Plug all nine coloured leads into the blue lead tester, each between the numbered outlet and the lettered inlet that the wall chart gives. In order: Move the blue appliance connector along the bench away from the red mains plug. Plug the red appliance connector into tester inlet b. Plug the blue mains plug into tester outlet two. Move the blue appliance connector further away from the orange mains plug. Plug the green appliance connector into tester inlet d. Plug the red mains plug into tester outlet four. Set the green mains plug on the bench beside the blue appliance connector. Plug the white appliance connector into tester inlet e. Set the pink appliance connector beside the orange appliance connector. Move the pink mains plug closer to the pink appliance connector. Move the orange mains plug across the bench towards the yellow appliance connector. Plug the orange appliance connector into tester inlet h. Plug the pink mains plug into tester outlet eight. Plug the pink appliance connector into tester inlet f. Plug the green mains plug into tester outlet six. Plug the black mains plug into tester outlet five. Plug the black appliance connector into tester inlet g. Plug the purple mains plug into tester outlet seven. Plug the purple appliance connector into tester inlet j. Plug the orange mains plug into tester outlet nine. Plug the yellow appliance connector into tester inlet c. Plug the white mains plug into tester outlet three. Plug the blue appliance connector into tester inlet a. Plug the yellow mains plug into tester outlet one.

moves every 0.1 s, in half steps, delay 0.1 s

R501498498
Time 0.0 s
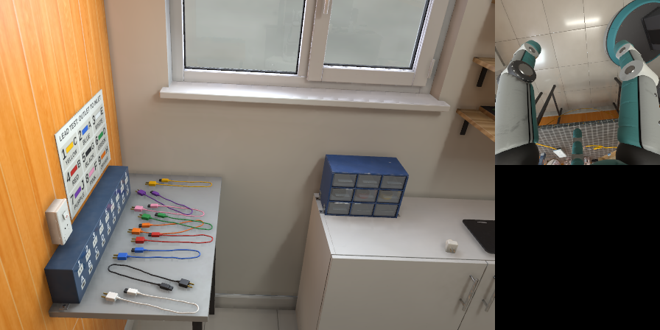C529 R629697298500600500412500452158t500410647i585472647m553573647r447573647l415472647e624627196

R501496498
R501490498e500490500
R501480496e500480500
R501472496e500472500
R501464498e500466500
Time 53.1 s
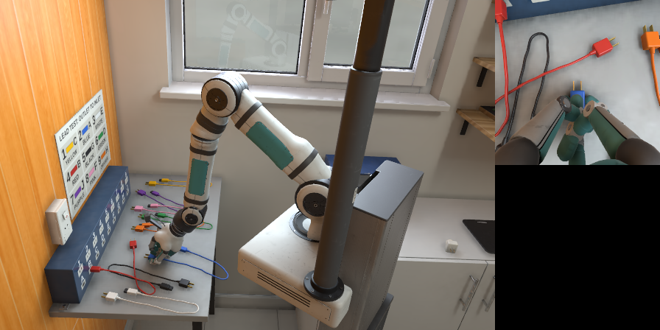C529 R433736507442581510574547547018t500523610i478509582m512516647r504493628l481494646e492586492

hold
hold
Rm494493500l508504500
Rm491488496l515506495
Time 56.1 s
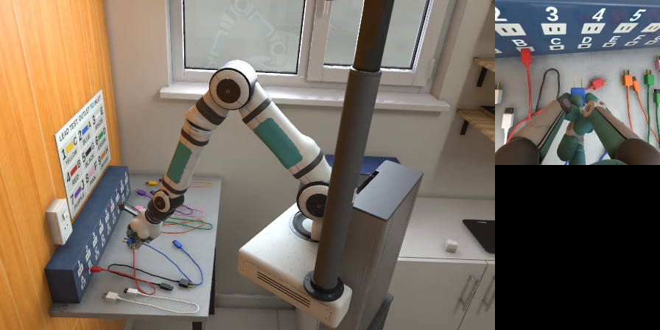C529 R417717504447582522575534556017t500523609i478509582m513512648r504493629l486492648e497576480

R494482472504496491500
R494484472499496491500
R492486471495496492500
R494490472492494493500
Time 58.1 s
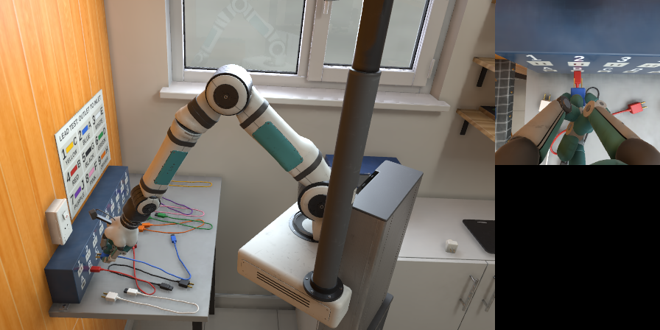C529 R404714483447585502568541561017t500523610i478509582m513512648r504493629l486492648e495577474

hold
hold
R493500502499500502500
R484502502497500503500
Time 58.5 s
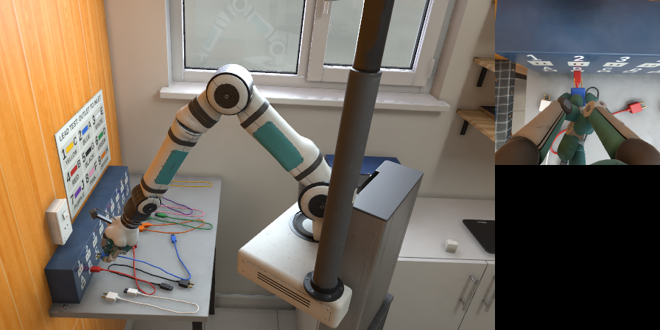C529 R404714483447585502568541561017t500524608i478509582m513512648r504493629l486492648e495577474

R482500502497500503500
R487498501
R489498500
R492498499
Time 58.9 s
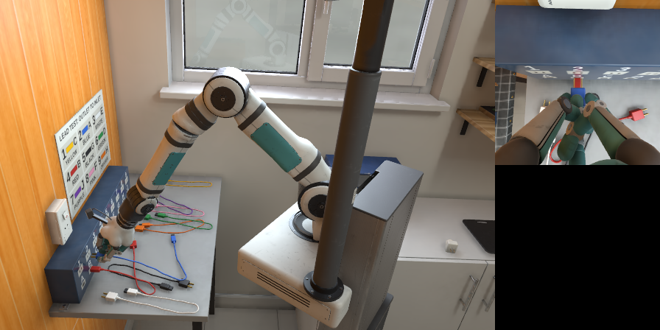C529 R400715483445584501567543560017t500524609i478509582m513512648r504493629l486492648e493579475

hold
R502498501
hold
hold
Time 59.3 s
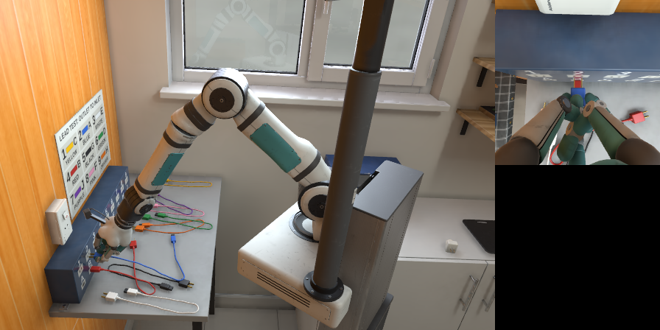C529 R399715483445584501567543560017t500523610i478509582m513512648r504493628l486492648e493579475

R502496501
R498496499
R494498500
R491498501
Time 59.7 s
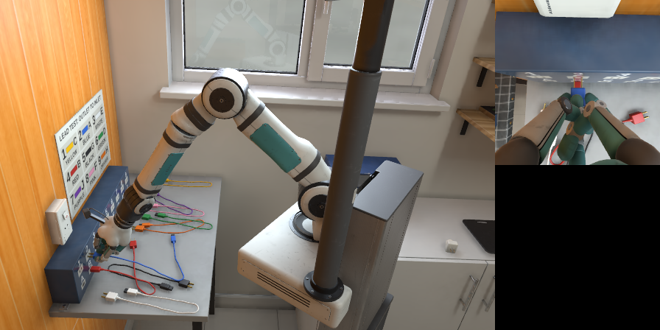C529 R398715483445584501567543561017t500524608i478509582m513512648r504493629l486492648e493580474

R491498501
R494498500
R491496501
R487496501
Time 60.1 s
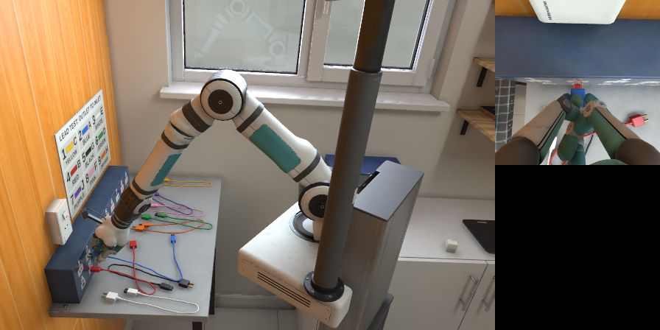C529 R397715483445584501567543561017t500524609i478509582m512513648r504493629l485493648e492581474

R483496500
R481496499499500502500
R486496499
hold
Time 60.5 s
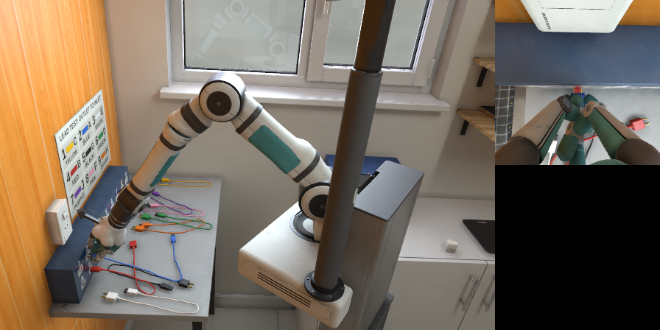C529 R394715483445584501567543560017t500523609i478509582m511515649r504493629l483495648e491582474

hold
hold
R498498499499498504500
R500500500495494507500
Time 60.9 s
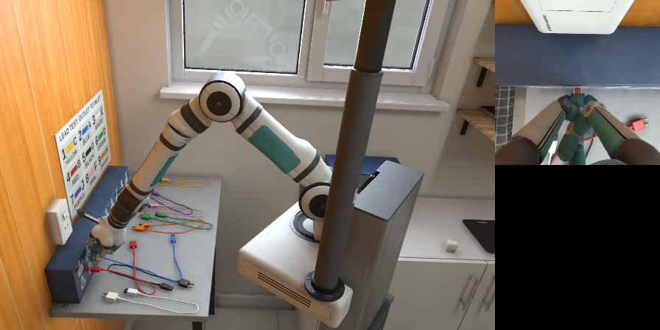C529 R394715483445584501567543561018t500524609i478509582m511516649r504493629l483495648e491582474

R502500501496492511500
R500498500496494516500
R500496500496496522500
R502496501496496526500
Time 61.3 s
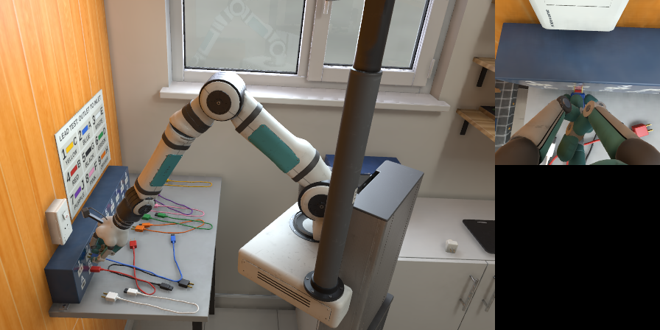C529 R395715483438579496560550562018t500523610i478509582m511515648r504492628l484494648e491582476

R502496501498496532500
R503498499501496537500
R502498501502496539500
R502496501500496539500
